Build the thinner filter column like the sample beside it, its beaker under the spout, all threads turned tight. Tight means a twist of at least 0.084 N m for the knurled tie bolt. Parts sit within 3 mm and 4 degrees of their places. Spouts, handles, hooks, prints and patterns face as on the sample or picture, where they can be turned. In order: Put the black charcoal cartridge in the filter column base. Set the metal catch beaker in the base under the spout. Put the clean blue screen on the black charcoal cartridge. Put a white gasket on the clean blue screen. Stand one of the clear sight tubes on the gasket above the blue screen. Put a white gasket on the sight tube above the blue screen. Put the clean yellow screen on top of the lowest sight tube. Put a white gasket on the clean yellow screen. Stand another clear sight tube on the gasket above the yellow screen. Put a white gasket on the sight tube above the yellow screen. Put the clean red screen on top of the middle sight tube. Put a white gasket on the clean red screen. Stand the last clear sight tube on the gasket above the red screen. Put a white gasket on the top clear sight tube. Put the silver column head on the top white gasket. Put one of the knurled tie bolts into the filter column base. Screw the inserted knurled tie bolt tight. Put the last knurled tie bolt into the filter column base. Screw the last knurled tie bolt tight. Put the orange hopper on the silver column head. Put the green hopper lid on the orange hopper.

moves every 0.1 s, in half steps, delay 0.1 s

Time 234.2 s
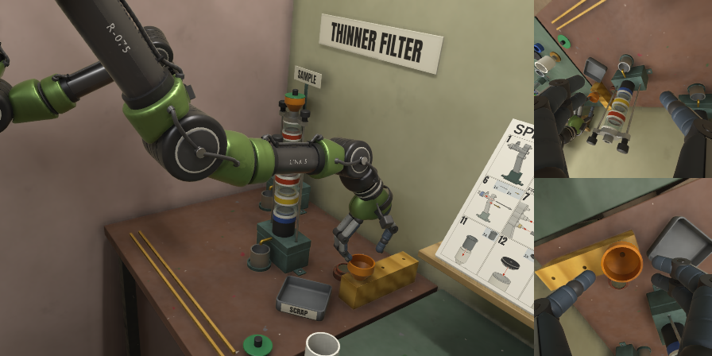C525 R558642469500600500405500468065t500459641i512541642m488541642e470564418 L464602510541589479493526596090t500554646i512447647m488447647e363576484

R500510500
R502522501
R502536501
R502542501
R500540500
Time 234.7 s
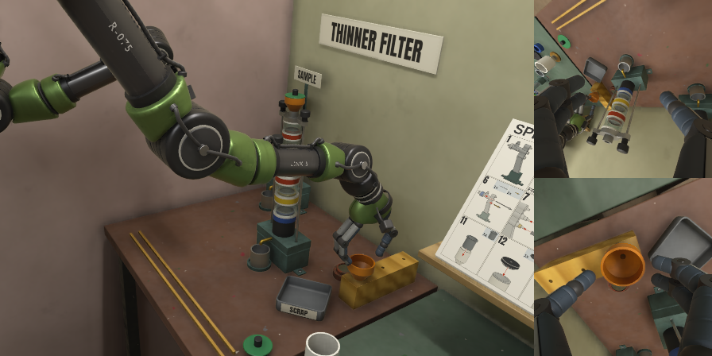C525 R559646469500600500405500468065t500459641i512541642m488541642e473562419 L464602510541589479493526596090t500554646i512447647m488447647e363576484

R498532499
R498518499
hold
hold
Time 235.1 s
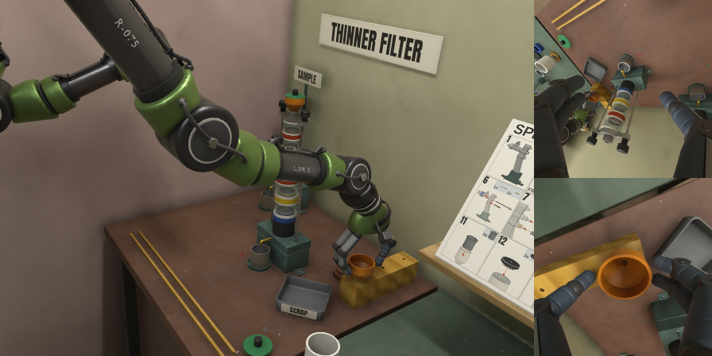C525 R559651469500600500405500468065t500459641i512541642m488541642e474561421 L464602510541589479493526596090t500554646i512447647m488447647e363576484

hold
hold
Rt500505493i500495493m500495493
R498500499
Rt500504493i500495493m500495493
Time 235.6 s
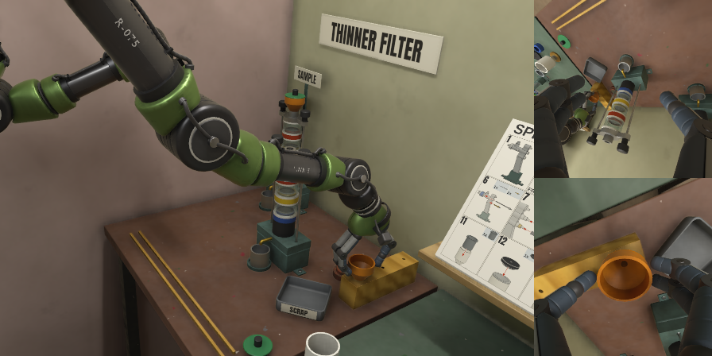C525 R559651469500600500405500468058t500462637i512537638m488537638e475561421 L464602510541589479493526596090t500554646i512447647m488447647e363576484

Rt500504494i500496494m500496494
Rt500505495i500495495m500495495
Rt500501501i500500501m500500501
Rt500504501i500499502m500499502
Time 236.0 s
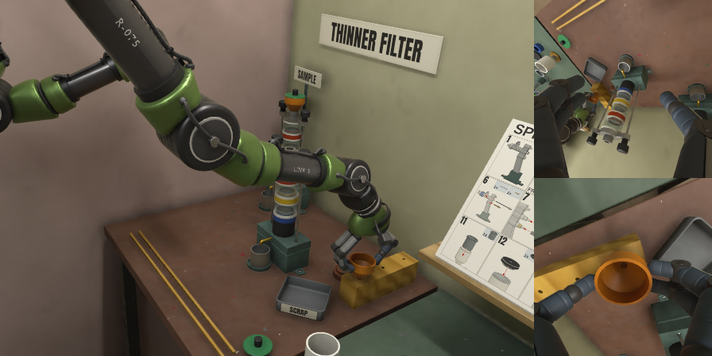C525 R559652469500600500405500468052t500465631i512533632m488533632e475561421 L464602510541589479493526596090t500554646i512447647m488447647e363576484

Rt500506500i500496501m500496501
Rt500507498i500495499m500495499
R498500499i500494498m500494498
R498492499
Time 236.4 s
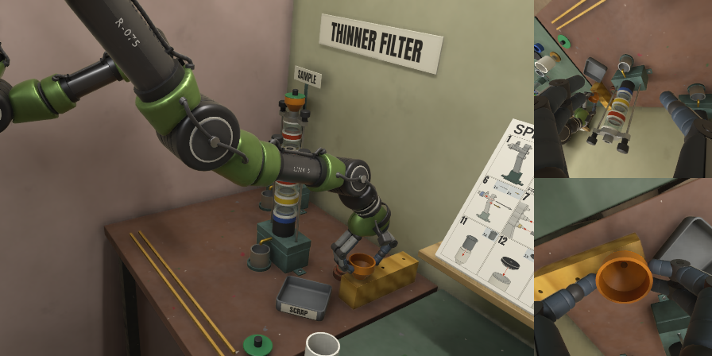C525 R559652469500600500405500468051t500466632i512534634m488534634e475561421 L464602510541589479493526596090t500554646i512447647m488447647e363576484

R498478499i500495499m500495499
R497454501
R495428504
R490402513
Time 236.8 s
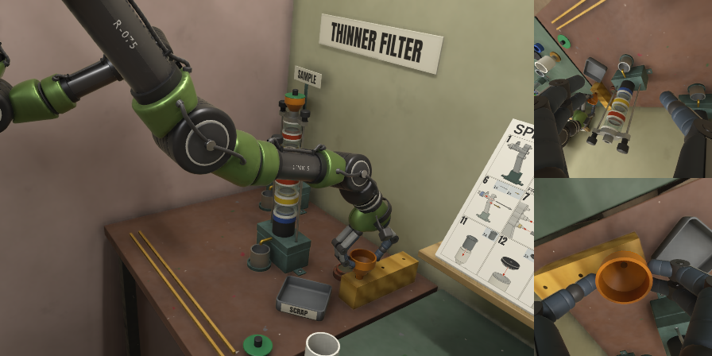C525 R559647469500600500405500468051t500466632i512534634m488534634e473562420 L464602510541589479493526596090t500554646i512447647m488447647e363576484

R483382527
R475374541
R470374554
R466378561
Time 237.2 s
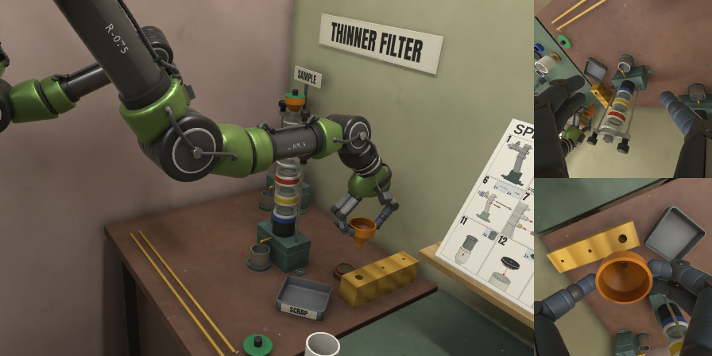C525 R556628474501600500405501468051t500466632i512534634m488534634e469564419 L464602510541589479493526596090t500554646i512447647m488447647e363576484

R462378566
R459382569
R453386570
R445392572
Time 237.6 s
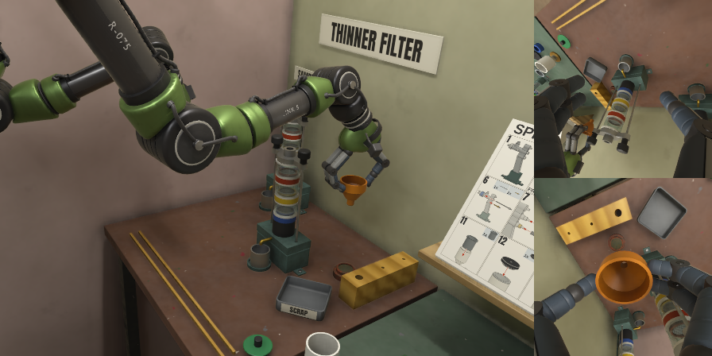C525 R550608485501600500405501468051t500466632i512534634m488534634e467564423 L464602510541589479493526596090t500554646i512447647m488447647e363576484

R436400576
R422412575
R409420574
R396436564
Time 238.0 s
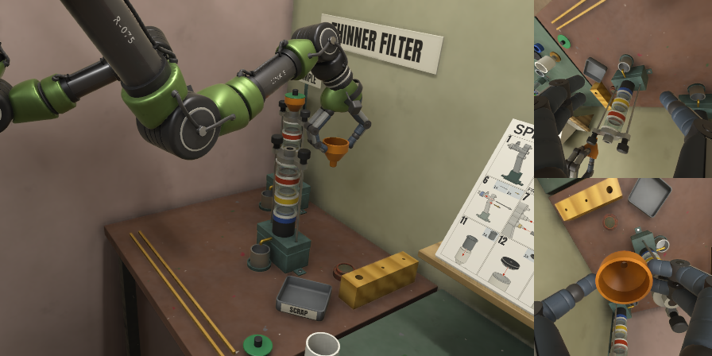C525 R540592498501600500405501468051t500466632i512534634m488534634e466561430 L464602510541589479493526596090t500554646i512447647m488447647e363576484

R387450551
R397468536
R417488522
R445500509
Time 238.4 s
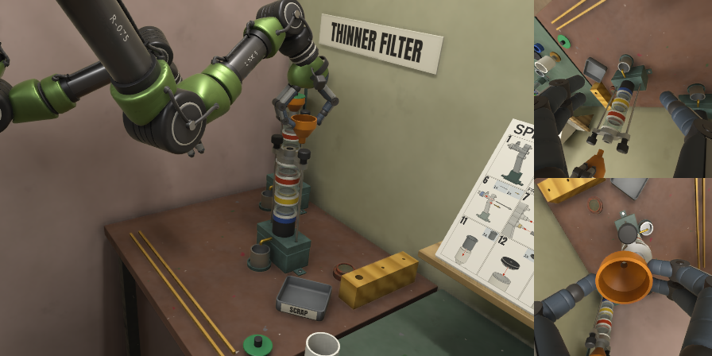C525 R522584507501600500405501468051t500466632i512534634m488534634e460561435 L463602511541589479493526596090t500554646i512447647m488447647e363576484

R470504503
hold
hold
hold
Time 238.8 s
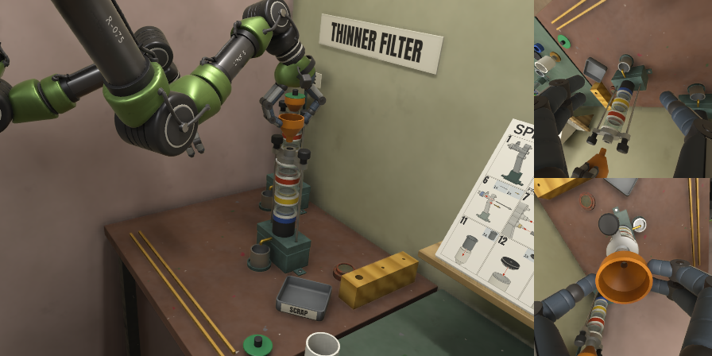C525 R517585508500600500405500468051t500466632i512534634m488534634e457562435 L464602511541589479493526596090t500554646i512447647m488447647e363576484

R499498497
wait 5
R505506496
R508516495
R508524495
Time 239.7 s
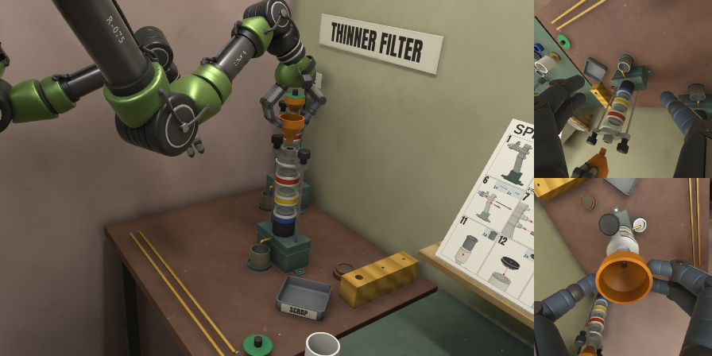C525 R517585508500600500405500468051t500466632i512534634m488534634e457562435 L464602511541589479493526596090t500554646i512447647m488447647e363576484

R504528498
R501528498
R499526497
R499524497
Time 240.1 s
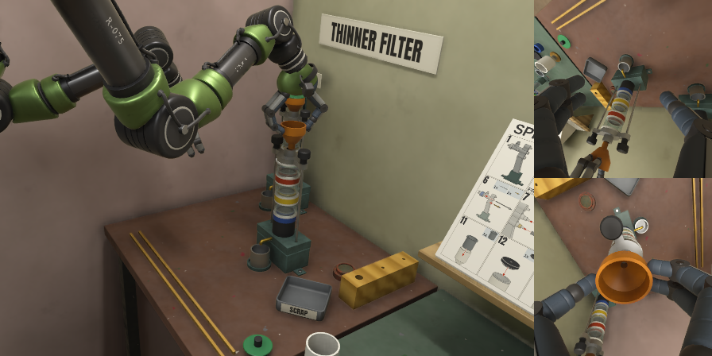C525 R519589508500600500405500468050t500466632i512534634m488534634e457563434 L464602510541589479493526596090t500554646i512447647m488447647e363576484

R499528497
R499528497
hold
hold
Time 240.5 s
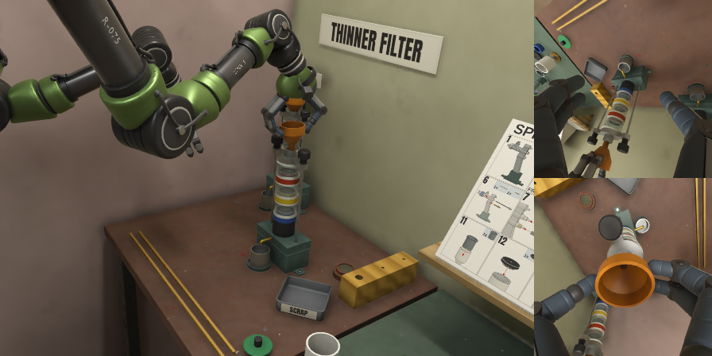C525 R518591508501600501405501468050t500467631i512534633m488534633e457563433 L463602510541589479493526596090t500554646i512447647m488447647e363576484

Rt500504500m500494499
hold
hold
R499502495
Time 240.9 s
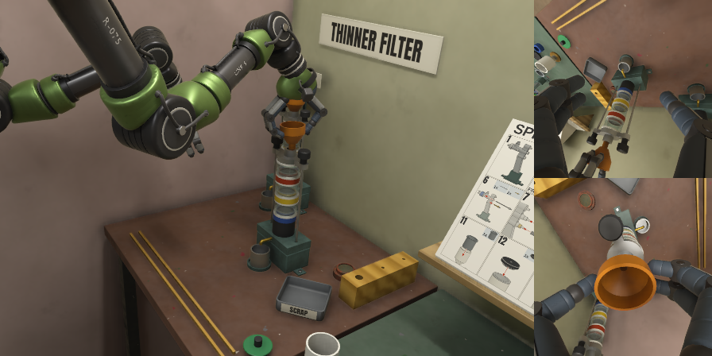C525 R519592508501600501405501468050t500467631i512534633m488534632e457563433 L463602510541589479493526596090t500554646i512447647m488447647e363576484

R499490495
R500480496
R499474497
R498476499
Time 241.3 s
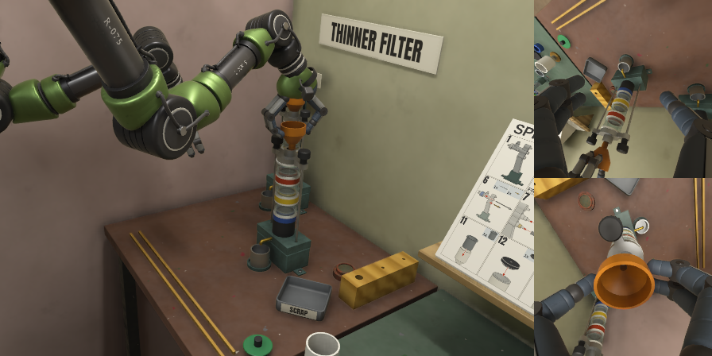C525 R519590508500600500405500468051t500465632i512533633m488533633e457563434 L464602511541589479493526596090t500554646i512447647m488447647e363576484

R495484497
hold
hold
hold
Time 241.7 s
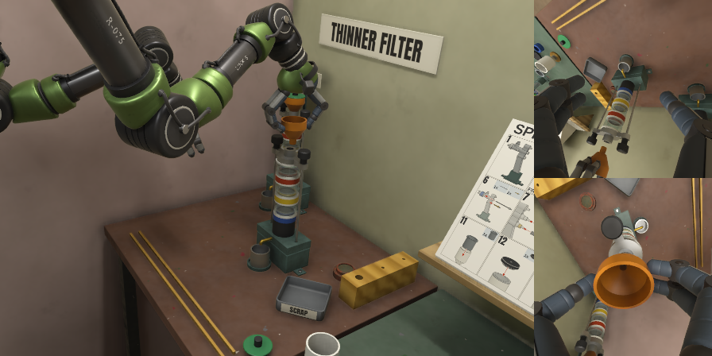C525 R519588508500600500405500468051t500465632i512533633m488533633e457563434 L463602510541589479493526596090t500554646i512447647m488447647e363576484

hold
hold
R498504503504500498500
R495508509508500495500
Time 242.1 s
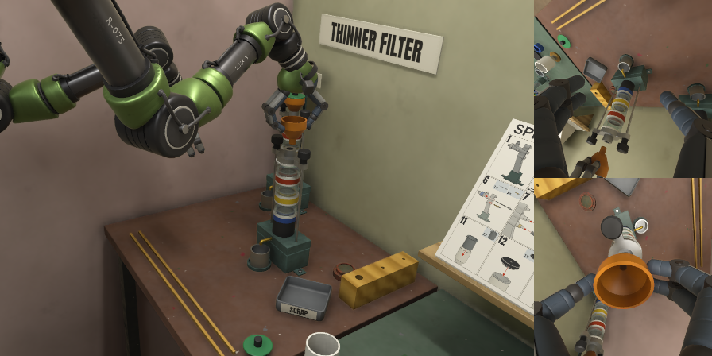C525 R519588508500600500405500468051t500465632i512533633m488533633e457563434 L464602511541589479493526596090t500554646i512447647m488447647e363576484

R495514509509500493500
R497518505508500495500
R497518501
R498518499
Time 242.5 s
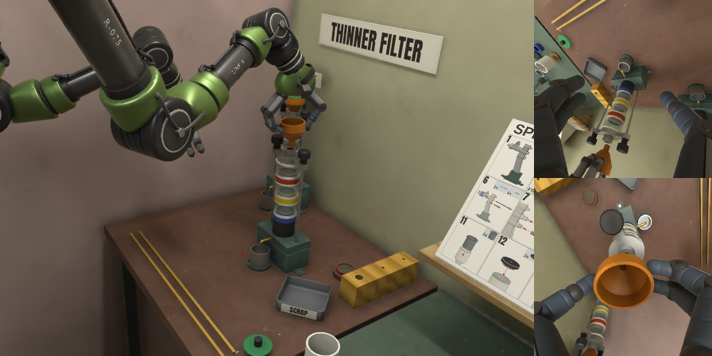C525 R518590509503600504405504468051t500465632i512533633m488533633e456564432 L463602510541589479493526596090t500554646i512447647m488447647e363576484

hold
hold
hold
R499496497
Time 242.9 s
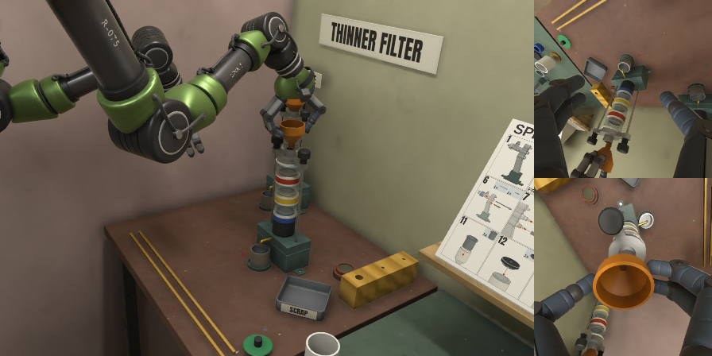C525 R518591509503600505405505468050t500465632i512533633m488533632e456564432 L463602510541589479493526596090t500554646i512447647m488447647e363576484

R499484497
R499474497t500506499i500496499m500496500
R499468497
R497476498
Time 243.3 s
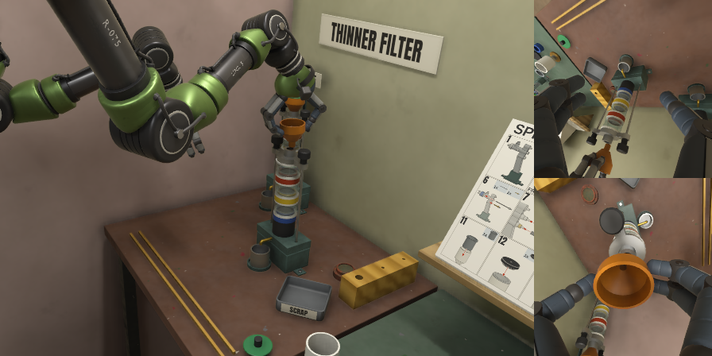C525 R518590509503600505405505468051t500465632i512533633m488533633e456564432 L464602511541589479493526596090t500554646i512447647m488447647e363576484

R497486498
hold
R499496497
hold
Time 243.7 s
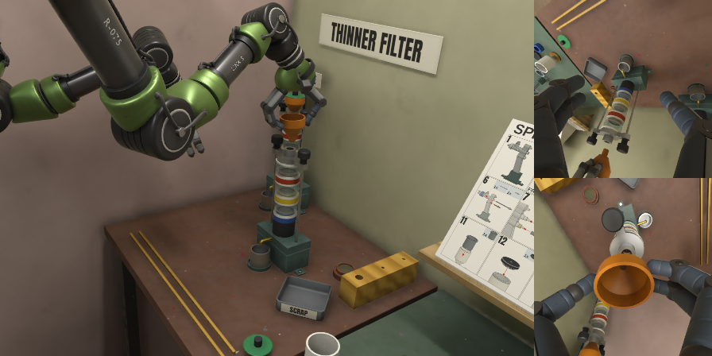C525 R518587509503600505405505468051t500465632i512533633m488533633e456564433 L463602510541589479493526596090t500554646i512447647m488447647e363576484

hold
R498504499505500510500
R496512500510500518500
R496518500511500521500
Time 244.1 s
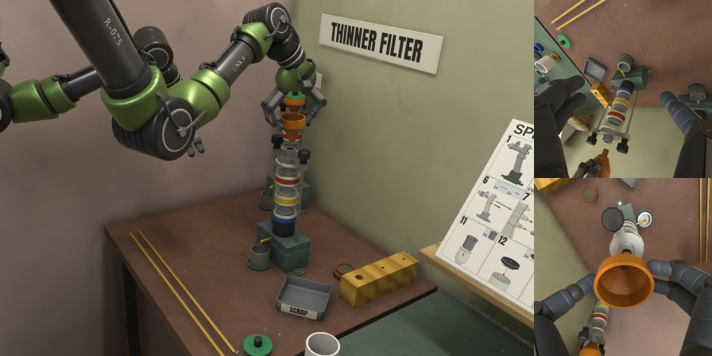C525 R518587509501600506405503468051t500465632i512533633m488533633e457563433 L464602511541589479493526596090t500554646i512447647m488447647e363576484

R497520498510500518500
R498520496506500513500
R499520497
hold
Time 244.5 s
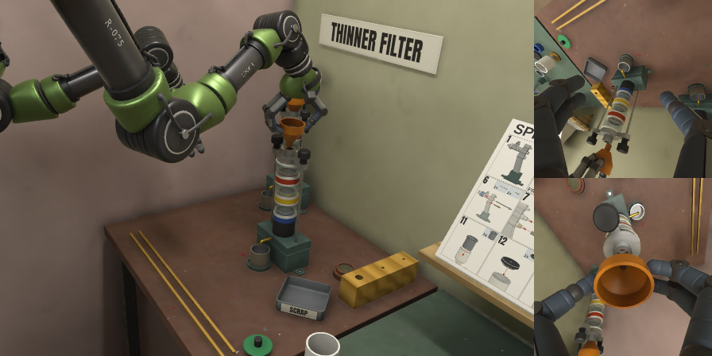C525 R518591509491599511405495469051t500465632i512533633m488533633e458564431 L464602510541589479493526596090t500554646i512447647m488447647e363576484

hold
hold
hold
hold
R498500496497500498500
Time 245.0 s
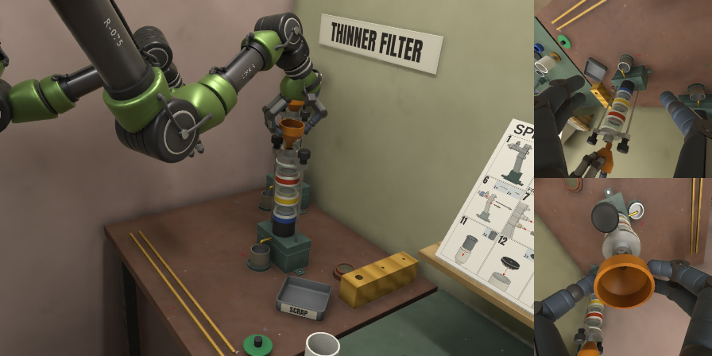C525 R518591510490599512405494468050t500466632i512533633m488534633e459564431 L463602510541589479493526596090t500554646i512447647m488447647e363576484

R498494496496500495500
R498492492491500492500
R499492490488500488500
R499494490489500491500
